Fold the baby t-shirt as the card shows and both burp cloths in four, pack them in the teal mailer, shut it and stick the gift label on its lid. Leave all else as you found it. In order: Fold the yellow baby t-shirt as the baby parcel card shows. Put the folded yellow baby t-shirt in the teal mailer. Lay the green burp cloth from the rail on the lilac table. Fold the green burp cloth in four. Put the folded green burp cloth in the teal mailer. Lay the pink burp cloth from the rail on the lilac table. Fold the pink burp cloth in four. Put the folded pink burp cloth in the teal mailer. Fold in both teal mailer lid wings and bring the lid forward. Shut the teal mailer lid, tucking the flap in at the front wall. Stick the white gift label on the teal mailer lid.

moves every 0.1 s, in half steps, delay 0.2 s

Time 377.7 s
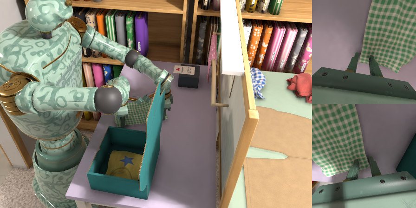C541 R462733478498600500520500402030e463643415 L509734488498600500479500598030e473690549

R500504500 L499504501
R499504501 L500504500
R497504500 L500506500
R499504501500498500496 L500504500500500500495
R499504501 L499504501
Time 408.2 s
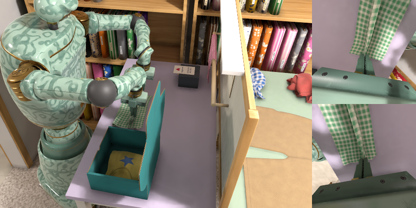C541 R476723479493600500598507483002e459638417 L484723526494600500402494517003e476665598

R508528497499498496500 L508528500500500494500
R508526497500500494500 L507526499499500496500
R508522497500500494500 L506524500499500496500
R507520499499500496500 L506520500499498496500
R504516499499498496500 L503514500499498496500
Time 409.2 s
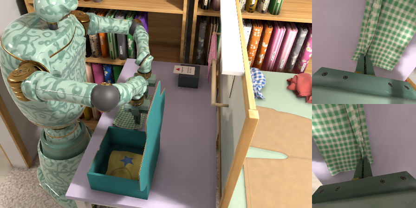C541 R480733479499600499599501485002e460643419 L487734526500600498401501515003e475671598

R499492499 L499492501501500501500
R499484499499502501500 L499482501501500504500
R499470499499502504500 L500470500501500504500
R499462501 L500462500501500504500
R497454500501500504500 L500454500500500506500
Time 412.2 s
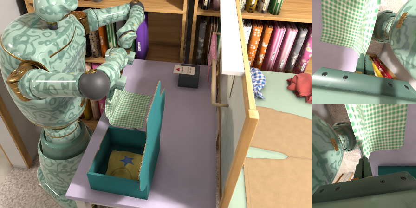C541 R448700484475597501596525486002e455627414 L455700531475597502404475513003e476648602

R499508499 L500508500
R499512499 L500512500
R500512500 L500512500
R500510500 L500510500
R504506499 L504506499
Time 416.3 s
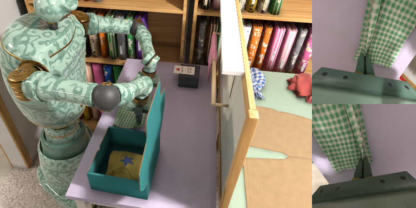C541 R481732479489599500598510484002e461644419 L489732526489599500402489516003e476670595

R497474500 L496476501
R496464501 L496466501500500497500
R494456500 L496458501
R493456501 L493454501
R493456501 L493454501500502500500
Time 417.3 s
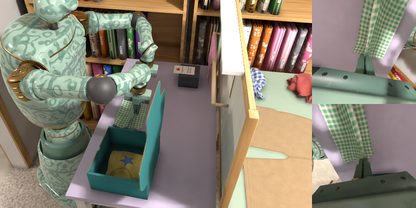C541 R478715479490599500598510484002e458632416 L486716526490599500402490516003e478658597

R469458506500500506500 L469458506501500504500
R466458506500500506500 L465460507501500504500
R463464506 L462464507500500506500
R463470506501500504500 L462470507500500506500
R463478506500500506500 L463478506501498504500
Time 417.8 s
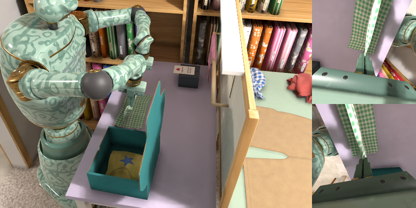C541 R471704480486599500598514484002e455627415 L479705527487599501402487516003e477651599

R465484507500500506500 L463486506501498504500
R465492507500498506500 L463492506500500506500
R465496507 L462496507501500507500
R462498507501500504500 L462498507
R459500507501500507500 L459500507501500504500e497506506
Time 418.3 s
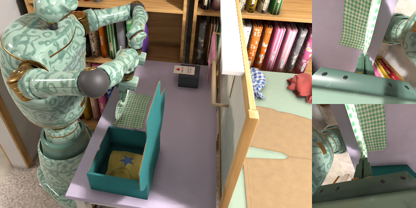C541 R462700482482598501597518485002e454625414 L469701529482598501403483515003e477648601

R459500507501500507500 L459500507501500507500
R462500507500500506500 L459500507501500507500
R463498506500500506500 L463500506500500506500
R467498504501498504500 L469500506500498506500
R476500504501498504500 L476500504
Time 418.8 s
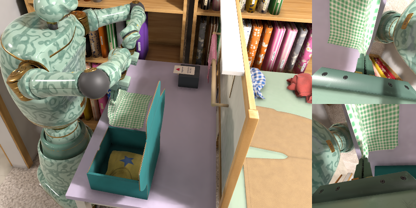C541 R452700483477597501596522485002e455626414 L459701531478597502404478515003e476648602

R486500503501500504500 L483500503501500504500
R490502501 L490500501
R494504500 L497504500
R497508500 L497508500
R500512500 L499512501
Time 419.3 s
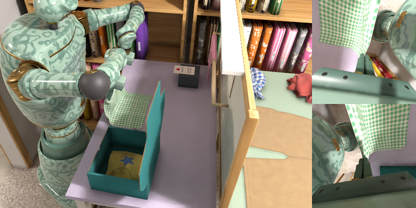C541 R447700484475597502596526485002e455627414 L454701531475597502404475514003e476649602

R500512500 L499512501
R499512501 L499512499
R497510500 L499508499
R499506499 L500506500
R500502500
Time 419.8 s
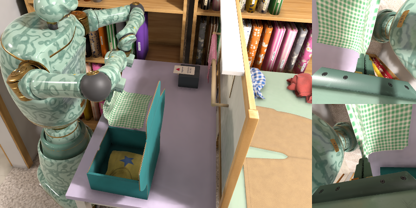C541 R447703484474597502596526485002e456629414 L454704531474597502404474514003e476651602

hold
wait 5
R499502499 L499502501
R499506499 L500506500
R500512500 L500510500
R501514499 L501514499
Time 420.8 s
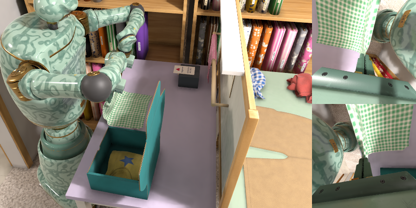C541 R447704484475597502596526485002e456630414 L454705532475597502404474514003e476652602

R501516499 L501516499
R501518499 L501516499
R503516500499498501500 L503516500
R504512499 L503512500500498500500
R506508500500500500500 L506508500
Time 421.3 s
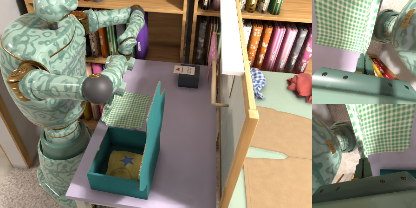C541 R448709484474597502596526485002e457632415 L455709531474597502404474514003e476655602

R508506497 L508506497
R513504496 L514504497
R517504497 L517502497
R520502497 L520502497499502499500
R523502494500500497500 L523502497
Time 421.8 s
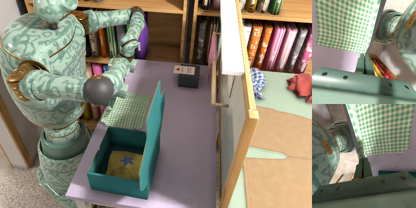C541 R451711484474597502595526486002e457633415 L458711531474597502404474514003e476656602

R525502494 L525502497
R525504494 L527502496500500497500
R524504496 L525504494
R524504496499500499500 L524504496
R521506496 L523506497
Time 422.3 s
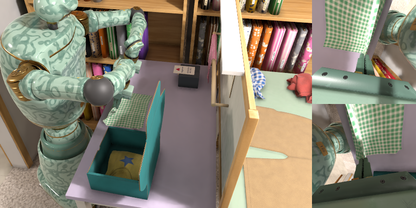C541 R457712482475597502596525486002e457634414 L464712530476597502404476515003e476656601

R521508496500500497500 L523508497500500497500
R523512494500500497500 L524512496
R525514494 L524514496500500497500
R524516496500500497500 L524516496500500497500
R524516496499500496500 L523516497
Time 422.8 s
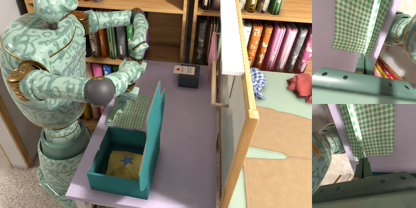C541 R463714481476597502596524485002e458635415 L470715529477597502404477515003e477658600

R521516496 L523516497500500497500
R518516496500500497500 L521516496499500496500
R518516496500500497500 L520516497
R518516496499500496500 L520516497499500496500
R518518496499500496500 L517518497500500494500
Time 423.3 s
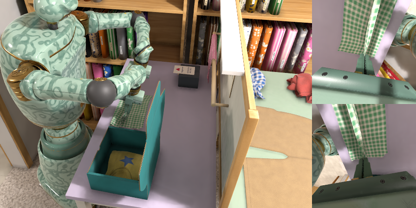C541 R469719480479598502597521485002e459637416 L476719528479598501403479515003e477661598

R517518497499500496500 L517518497
R516518496499500496500 L517518497500500497500e499520496
R516518496 L516518499499500496500
R514518497499500496500 L514518497500500494500
R513516499500500494500 L513516499
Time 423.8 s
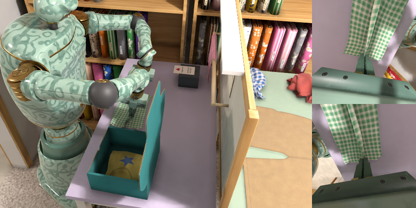C541 R474723479482598501597518485002e459640418 L481724527482598501403482515003e477665597

R511516497 L513516499500500497500
R511516497499500496500 L513516499499500496500
R511516497499500496500 L513516499500500494500
R511516497499502496500 L510516499500500494500
R508516497499502496500 L510514499
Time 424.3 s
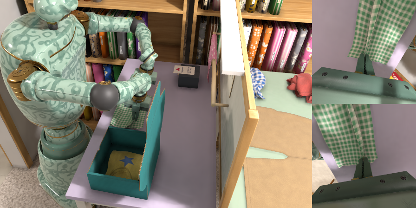C541 R477728479485599500598514485002e460642419 L485729526486599500402486515003e476668596

R507514499499500496500 L510512499499500496500
R504510499 L507510499
R504506499500500497500 L503506500500500497500
hold
L500500500
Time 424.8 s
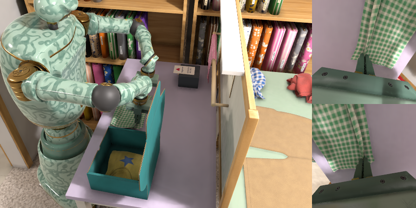C541 R479732479488599500598512484002e460644419 L487732526489599500402489515003e476670596

hold
hold
R503500497500500500510 L503500500500500500509
R507500499500500500522 L507500499500500500521
R511500497 L513500499
R514500497500500500512 L516500499500500500533
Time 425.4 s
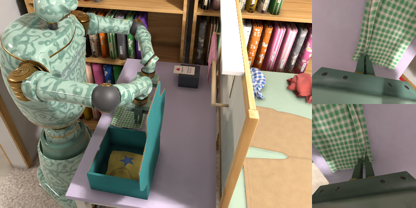C541 R481732478489599500598511484024e460644419 L488733525489599500402489515003e476670595

R514500497 L514500497
R510500499 L511498497500500497534
R506490500499502496500 L504490499499498496500
R501480501499506493500 L499480501499496493500
R499466504499508490500 L494468503500494492500
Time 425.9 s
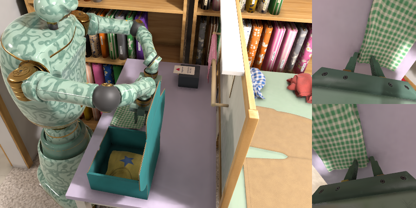C541 R484732478489599500598510484036e461644420 L491732525490600500402490515037e477670595

R496460504499510490503 L493460504500492492500
R497460506497510489500 L493462504499490490500
R497470506499512490500 L493470504499490490500
R499480507499516493500 L489480506499484493500
R500488508500522497500 L486488506500478497500
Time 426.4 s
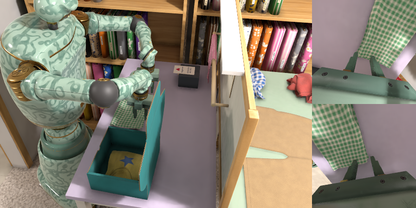C541 R483723479498600499597501475039e459638418 L490724526499600498400499508037e476665598

R500492511501526499500 L483494508499474499500
R500494514501530499500 L479494510499472499500
R500494514500530500500e503494511 L475496511500470500500
R499494516500530500500 L473496510499470501500
R500494517500532500500 L472496511499470501500
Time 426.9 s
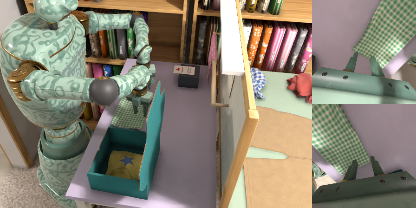C541 R484721482500600499588500453039e460637420 L485722528502600498401501484037e475662601

R503496520501532499500 L470496513497468500500
R503496520501532499500 L472496511499468499500
R501496521501534499500 L472496511500468500500
R501496524500534500500 L472498508499468501500
R501498524500532500500 L472498508499468501500
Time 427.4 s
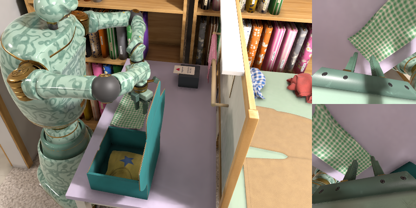C541 R484720487500600500571500429039e461638423 L478721531503600497410501457037e473660605

R501498524501530499500 L475498508499470499500
R501498524500530497500 L479498507499470499500
R503500528499530499500 L482500504499470501500
R503502531499530499500 L483502503499470501500
R504502535499530499500 L483504503497470500500
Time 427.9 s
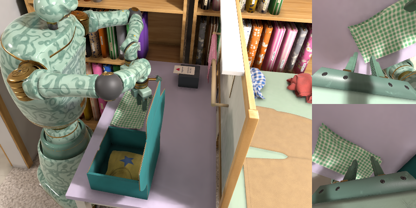C541 R485720493500600499548499412039e463640429 L472721533504600496425500433037e472659607

R504502538499532499500 L482504501497470500500
R504504544499532499500 L482506501497468500500
R506506545499532499500 L484508501497468500500
R504506547499530499500 L484510501497468500500
R506506548499530499500 L486510503497470500500
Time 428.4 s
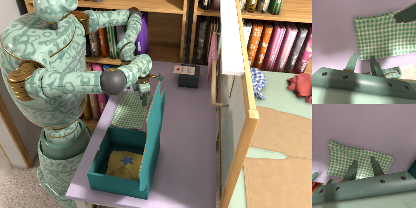C541 R486721504500600498521498402039e464643440 L468723533505600495447499415037e471660608

R506506548499530499500 L486510503497472500500
R504508547499528499500 L487510501499472499500
R504508544499526499500 L489510500499474499500
R504508541499524499500 L492510500497476500500
R503508537499520499500 L494510500497480500500
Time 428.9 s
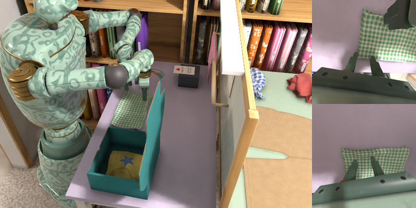C541 R488723516500600496495496400039e464646453 L465725534507600495471497404037e471661608

R503508534500516500500 L494508500499484499500
R503510528500510500500 L496508499500490500500
R500510525 L499508499
R499512524 L499510499
R500514523 L499510499
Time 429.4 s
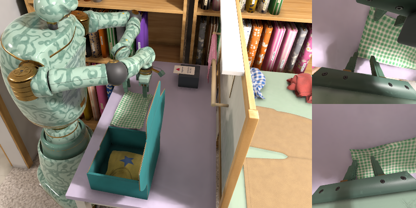C541 R488726524499600495483495402039e463650463 L464728534508600495483496402037e471663607

R500514520 L497508497
R500512517 L499506499
R500510514 L499504499
R500506508 L499504499
R500502503
